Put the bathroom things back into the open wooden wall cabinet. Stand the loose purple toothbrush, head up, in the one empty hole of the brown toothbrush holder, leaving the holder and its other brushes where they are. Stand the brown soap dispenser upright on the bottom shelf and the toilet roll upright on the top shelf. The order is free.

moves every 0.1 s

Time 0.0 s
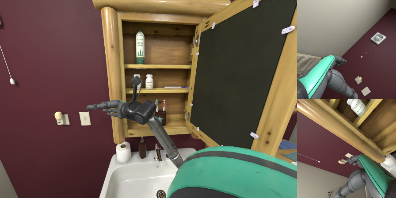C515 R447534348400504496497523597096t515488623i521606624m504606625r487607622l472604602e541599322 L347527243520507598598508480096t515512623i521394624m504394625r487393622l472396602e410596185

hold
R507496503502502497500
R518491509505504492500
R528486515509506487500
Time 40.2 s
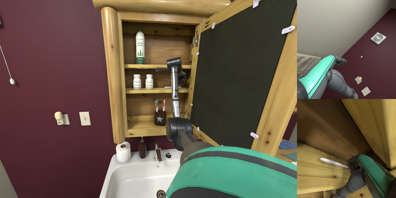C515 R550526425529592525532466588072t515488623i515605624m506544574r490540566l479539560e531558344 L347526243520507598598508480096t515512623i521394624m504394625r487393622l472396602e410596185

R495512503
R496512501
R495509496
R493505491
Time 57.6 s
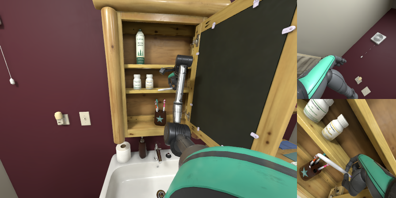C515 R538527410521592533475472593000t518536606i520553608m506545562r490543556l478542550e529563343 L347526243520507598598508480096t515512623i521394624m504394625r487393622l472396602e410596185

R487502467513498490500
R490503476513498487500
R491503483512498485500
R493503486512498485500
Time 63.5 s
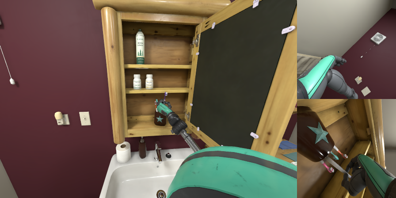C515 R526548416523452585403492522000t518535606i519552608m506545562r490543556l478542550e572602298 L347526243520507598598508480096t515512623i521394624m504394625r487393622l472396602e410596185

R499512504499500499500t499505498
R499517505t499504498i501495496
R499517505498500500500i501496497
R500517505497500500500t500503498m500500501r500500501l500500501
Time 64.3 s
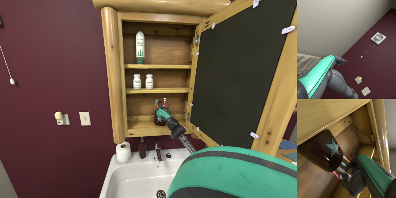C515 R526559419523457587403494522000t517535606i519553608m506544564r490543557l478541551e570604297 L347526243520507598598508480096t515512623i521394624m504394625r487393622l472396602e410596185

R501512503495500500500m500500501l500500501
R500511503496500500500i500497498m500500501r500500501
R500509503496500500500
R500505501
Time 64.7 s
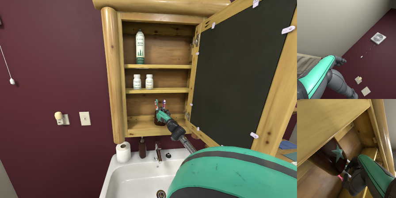C515 R526565421523463590403496523000t517535606i519553608m506544565r490542558l478541552e572603297 L347526243520507598598508480096t515512623i521394624m504394625r487393622l472396602e410596185

hold
hold
hold
hold
Rt500502499m500500501l500500501
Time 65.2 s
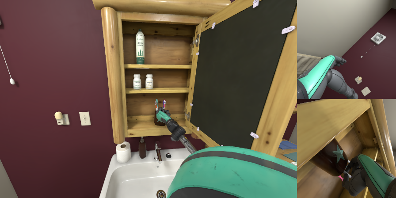C515 R526565421522463590403496523000t517535606i519553608m506544565r490542558l478541553e573602297 L347526243520507598598508480096t515512623i521394624m504394625r487393622l472396602e410596185

Rt500501500i500499500l500500501
Rt500499500i500501500m500500499l500500499
Rt500499500m500500499l500500499
Rt500498500i500502500
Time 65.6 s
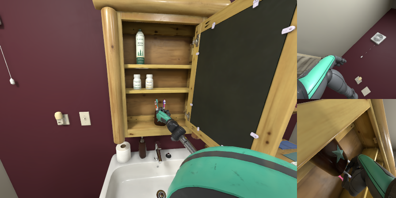C515 R526565421522463590403496523000t517534607i519554609m506544565r490542558l478541552e573602297 L347526243520507598598508480096t515512623i521394624m504394625r487393622l472396602e410596185

Rt500497500i500503500
Rt500494500i499507499m500500502r500500501l501500501
Ri499508499m500499505r500499504l501498503
Rt500499500m500500506r500499505l501498503
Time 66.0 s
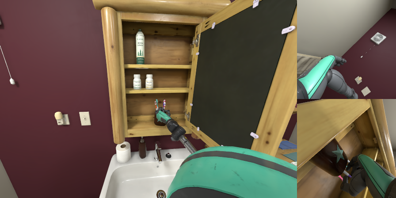C515 R526565421522463590403496523008t517529606i518560608m506544567r490542560l478541553e573602297 L347526243520507598598508480096t515512623i521394624m504394625r487393622l472396602e410596185

Rm500500506r500499505l500499502
Rt500502500m500500504r500499503l500500502
Rm500500502r500500502
Rm500500502r500500502l500500502
hold
Rl500500502
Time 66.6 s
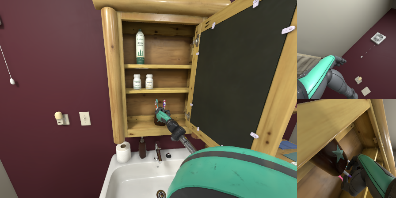C515 R526565421522463590403496523008t517530607i518563608m506544574r490541566l478539558e573602297 L347526243520507598598508480096t515512623i521394624m504394625r487393622l472396602e410596185

hold
R498499495
R495498486l501500501
R491497476
R488496469
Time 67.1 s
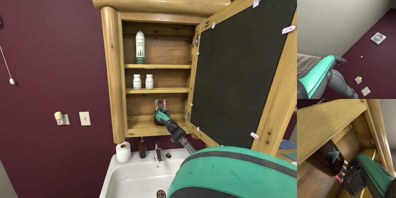C515 R524565416522463590403496523008t517530606i518563608m506544574r490541566l479539559e573603293 L347526243520507598598508480096t515512623i521394624m504394625r487393622l472396602e410596185

R487497464501497501500
R488499462502492504500
R492501467503488506500
R496503475504484508500
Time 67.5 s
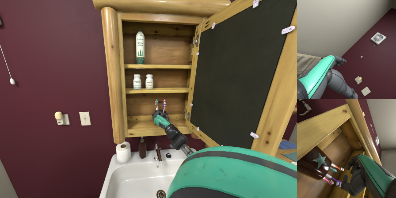C515 R520564402516463591401492514008t517530606i518563608m506544574r490541566l479539559e575605283 L347526243520507598598508480096t515512623i521394624m504394625r487393622l472396602e410596185

R500505481504482508500
R501507484504482509500
R501506484505482509500
R501506484505481509500
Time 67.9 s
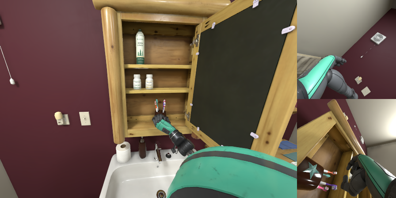C515 R519566394498458591403480489008t517530606i518563608m506544574r490541566l479539559e575606276 L347526243520507598598508480096t515512623i521394624m504394625r487393622l472396602e410596185

R501505484505481508500
R501505485504481509500
R500506485504482509500
R500506485504482509500
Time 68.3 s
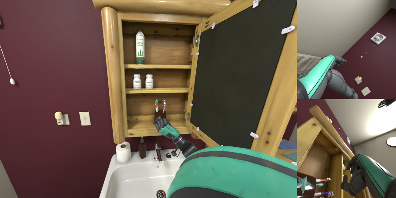C515 R518568387481452586412470464008t517530606i518563608m506544574r490541566l479539559e576605276 L347526243520507598598508480096t515512623i521394624m504394625r487393622l472396602e410596185

R500506485505481509500
R500506485505481509500
R500506485504481509500
R500506485504482509500e501498512
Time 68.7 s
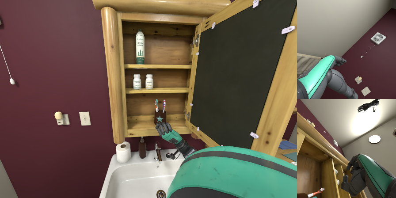C515 R518570380467444576428462441008t517530606i518563608m506544574r490541566l479539559e575605278 L347526243520507598598508480096t515512623i521394624m504394625r487393622l472396602e410596185

R500506485504482509500e500498513
R500506485505482509500e497500514
R500506486504481509500e494502515
R500505487504481510500
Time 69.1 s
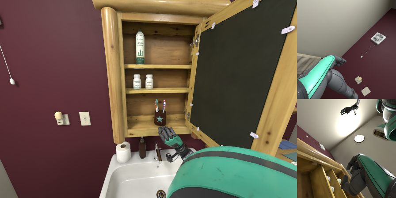C515 R517572374458436565447459426008t517530606i518563608m506544574r490541566l479539559e575605283 L347526243520507598598508480096t515512623i521394624m504394625r487393622l472396602e410596185

R500505488503482511500
R499505488502483511500
R499504489501484512500
R500503491499485513500
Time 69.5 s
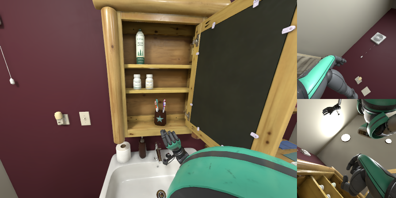C515 R517574368454427550477455414008t517530606i518563608m506544574r490541566l479539559e570607288 L347526243520507598598508480096t515512623i521394624m504394625r487393622l472396602e410596185

R500503492498485514500
R500503494497486515500
R500502495497487515500
R500501496496487515500
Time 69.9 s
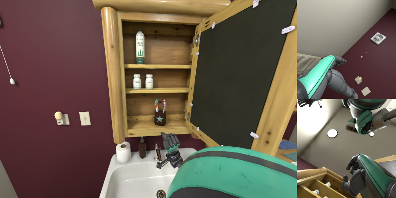C515 R517575365461420545504450414008t517530606i518563608m506544574r490541566l479539559e564610290 L347526243520507598598508480096t515512623i521394624m504394625r487393622l472396602e410596185

R500501497495488516500
R500501497494488516500
R501501497494488516500
R501500497494488515500
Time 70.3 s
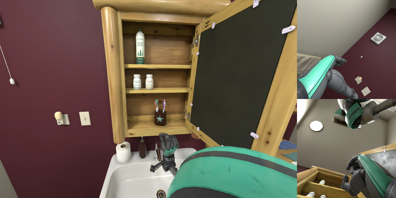C515 R518575364470416545526447419008t517530606i518563608m506544574r490541566l479539559e558613290 L347526243520507598598508480096t515512623i521394624m504394625r487393622l472396602e410596185

R501501497494488515500
R501502497493488515500
R501503497492488515500
R501503497492488515500
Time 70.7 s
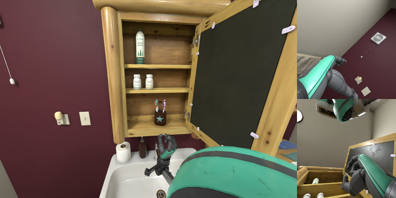C515 R519576363481415549553449432008t517530606i518563608m506544574r490541566l479539559e553615286 L347526243520507598598508480096t515512623i521394624m504394625r487393622l472396602e410596185

R502504497491488514500
R502506497491488514500
R503507498490488513500
R503507498490488513500e506499488
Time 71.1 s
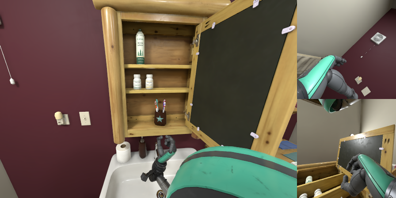C515 R520579362488419557573454449008t517530606i518563608m506544574r490541566l479539559e550617280 L347526243520507598598508480096t515512623i521394624m504394625r487393622l472396602e410596185

R504508498489488512500e513497489
R504509498488488512500e515496488
R505511498487488511500e514497486
R504510498488487511500e517495488
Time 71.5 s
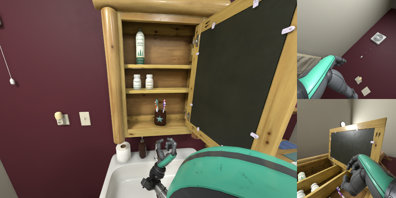C515 R522583362491428568587460470008t517530606i518563608m506544574r490541566l479539559e555616276 L347527243520507598598508480096t515512623i521394624m504394625r487393622l472396602e410596185

R504511499488487510500e515495487
R504510500487488510500e512496484
R503512502486489510500e512495486
R500513504486489510500e514494493
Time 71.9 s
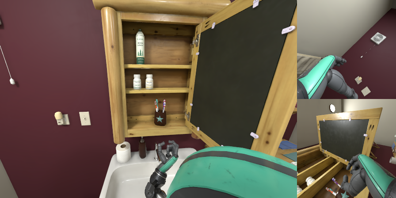C515 R523588362488439579595470492008t517530606i518563608m506544574r490541566l479539559e561614270 L347526243520507598598508480096t515512623i521394624m504394625r487393622l472396602e410596185

R497515509485489509500e513494498
R494518514483491508500e506497498
R489520519482492506500
R485521523482493505500
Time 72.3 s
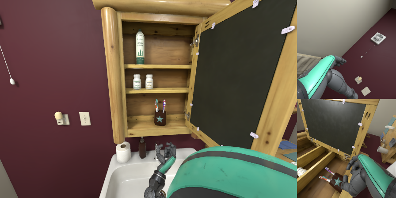C515 R520596368483456588598482510008t517530606i518563608m506544574r490541566l479539559e564613269 L347526243520507598598508480096t515512623i521394624m504394625r487393622l472396602e410596185

R482522527481494503500
R479523531480496502500
R478524533480497500500
R477524535481497500500e477508517
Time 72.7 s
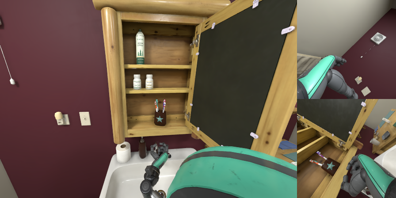C515 R513605378479477595598489519008t517530606i518563608m506544574r490541566l479539559e556616272 L347527243520507598598508480096t515512623i521394624m504394625r487393622l472396602e410596185

R476523535482497499500e481505524
R476522535482498499500e480504526
R477522535481498498500e476503525
R477523535481498499500e472502523
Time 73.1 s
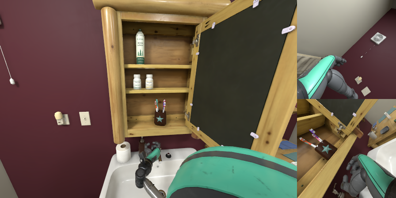C515 R502616394475504597597494525008t517530606i518563608m506544574r490541566l479539559e547617282 L347526243520507598598508480096t515512623i521394624m504394625r487393622l472396602e410596185

R477522534482498499500e472500523
R478521532483498499500
R482517527486498499500
R488512519490499499500
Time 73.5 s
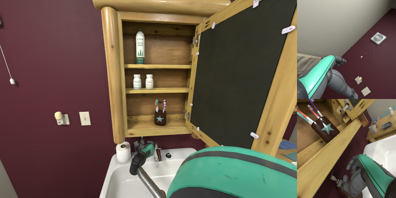C515 R494625405473524593596499528008t517530606i518563608m506544574r490541566l479539559e536617291 L347526243520507598598508480096t515512623i521394624m504394625r487393622l472396602e410596185

R494506511494499499500
R498502504
hold
hold
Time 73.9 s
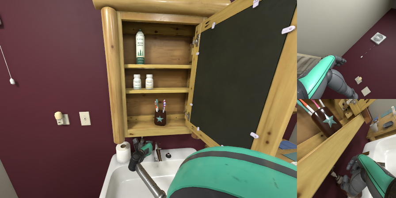C515 R492628409472531591596500529008t517530606i518563608m506544574r490541566l479539559e534616293 L347526243520507598598508480096t515512623i521394624m504394625r487393622l472396602e410596185

hold
hold
R500505500e493506495 L500505500e500504496
R501512500e485515489 L500512500e499512492
R501521500e480524485 L499522500e499521490
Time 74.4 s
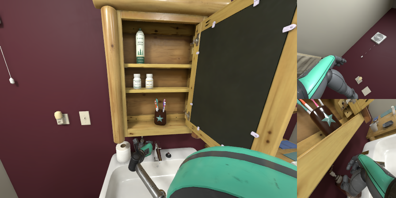C515 R492629409472531591596500529008t517530606i518563608m506544574r490541566l479539559e531617291 L347527242520507598598508480096t515512623i521394624m504394625r487393622l472396602e410597184

R501526500e481527486 L499527500e500526490
R500528500e483526489 L499528500e500526491
R500524500e486524492 L500523501e499523493
R500521500500501500500e488523493 L501521501e498522495
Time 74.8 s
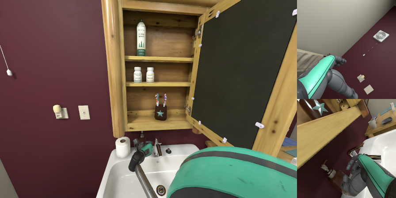C515 R493630408472531591596500530008t517530606i518563608m506544574r490541566l479539559e526618285 L348528242520507598598508480096t515512623i521394624m504394625r487393622l472396602e412597179

R501520500e488523494 L501521500e498522495
R501520500e487523493 L500521499e497522494
R500517500e485523492 L500517499e495520493
R500511500e484521492 L501511499e493515493
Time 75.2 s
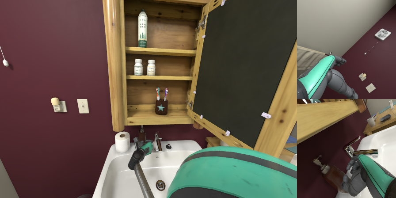C516 R495629407472531591596500529008t517530606i518563608m506544574r490541566l479539559e523617281 L350527240520507598598508480096t515512623i521394624m504394625r487393622l472396602e413597175

R500503500e487511494 L501503499e495507494
Re493502497 Le498500496
hold
hold
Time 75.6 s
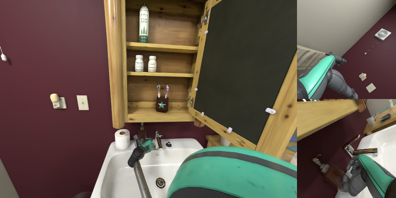C516 R496626406472531591596500529008t517530606i518563608m506544574r490541566l479539559e520617279 L351525239520507598598508480096t515512623i521394624m504394625r487393622l472396602e412595173

hold
hold
Rt500498503i499502504m500500503
Rt501489512i498514514m499502517r500498508l500499503
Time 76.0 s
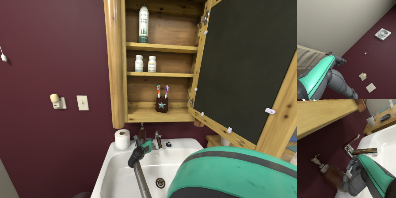C516 R496627406472531591596500529009t517530607i518564609m506543575r490541566l479539559e520617279 L351525239520507598598508480096t515512623i521394624m504394625r487393622l472396602e412595173

Rt501474518i498529517m498521540r499503531l501498520
Rt500465513i502536511m496544546r496537553l498517543
Rt498470505i504526502m498554532r495558546l493553543
Rt497483499i505511499m500540511r498555523l490563522
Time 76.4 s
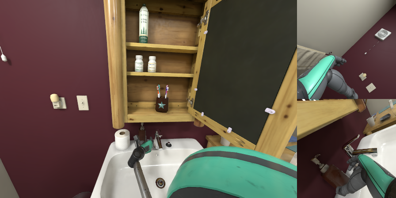C516 R496627406472531591596500529071t518500625i517599626m503573621r487556612l479544594e520617279 L351525239520507598598508480096t515512623i521394624m504394625r487393622l472396602e412595173

Rt498492498i503503499m501524500r501534503l495543501
Rt499497499m501511499r502516498l500517495
Rm500505500r501508498l501507497
Rl500505497
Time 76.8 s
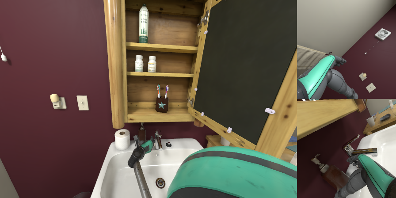C516 R496627406473531591596500529096t515488623i521605624m504606625r488605622l472601604e520617279 L351525240520507598598508480096t515512623i521394624m504394625r487393622l472396602e412595173

hold
Rl500502499
Rl500503498
hold
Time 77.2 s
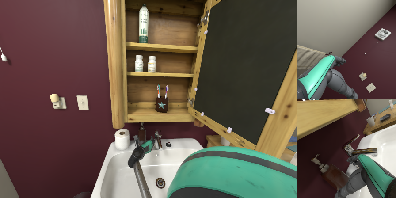C516 R496627406473531591596500529096t515487623i521606624m504606625r488607621l472602603e520617279 L351525240520507598598508480096t515512623i521394624m504394625r487393622l472396602e412595173

hold
hold
hold
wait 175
R494499509t500507502i500494502m500498500r500497500l499497502e502499512
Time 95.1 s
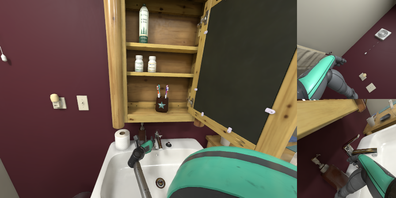C516 R496627406473531591596500529096t515488623i521605624m504606625r488606621l473601604e520617279 L351525240520507598598508480096t515512623i521394624m504394625r487393622l472396602e412595173

R488499518t500510502i500491502m500492500r500492500l499495503e503497525
R487500523i500492501m500488500r500489500e504494531
R489502522m500495500r500495500e505493530
R492503521t500503500i500498500m500495500r500496500e506492529
